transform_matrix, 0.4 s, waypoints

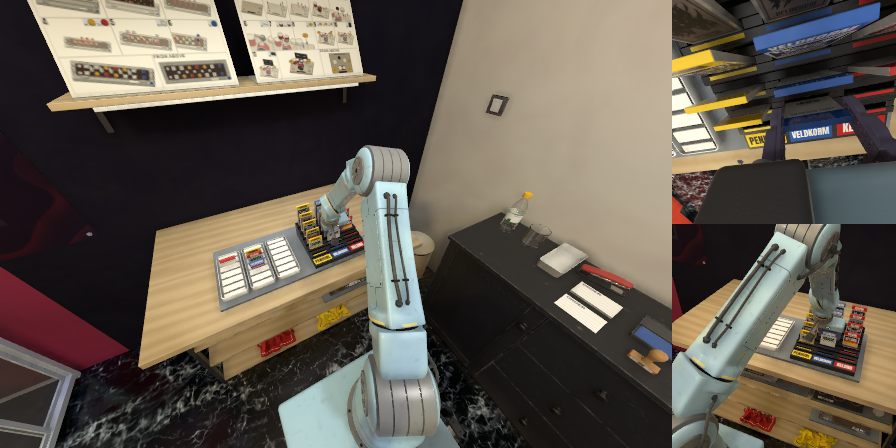R 639 -134 105, 32 -1 -95, 0 -100 1, 57. Base. Camera 15 146 739, 67 -35 -65, -46 -89 0
matrix: 0.947 -0.002 0.321 0.639 0.000 -1.000 -0.008 -0.134 0.321 0.008 -0.947 0.105; gripper: 0.057
base: 0.000 0.000 0.000

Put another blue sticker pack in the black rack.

matrix: 0.947 -0.002 0.321 0.640 0.000 -1.000 -0.008 -0.134 0.321 0.008 -0.947 0.087; gripper: 0.055
